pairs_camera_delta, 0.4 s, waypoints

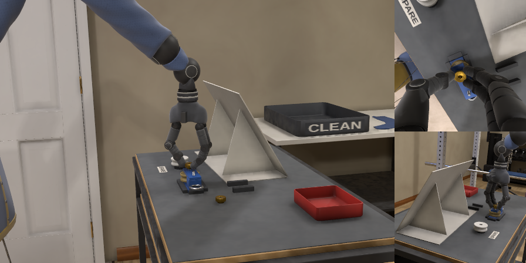R -22 87 1496, 3 98 19, 97 2 -26, 17, tips 0 -23 176, 15 15 178, -15 17 178. Camera 464, -3 -98 -20

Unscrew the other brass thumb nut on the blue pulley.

position x=+0 y=+0 z=-1 rotation rx=+0.5 ry=+13.0 rz=+2.6 grip=+7 thumb thumb_x=+0 thumb_y=-4 thumb_z=+0 index index_x=+0 index_y=+4 index_z=+0 middle middle_x=+0 middle_y=+4 middle_z=+0
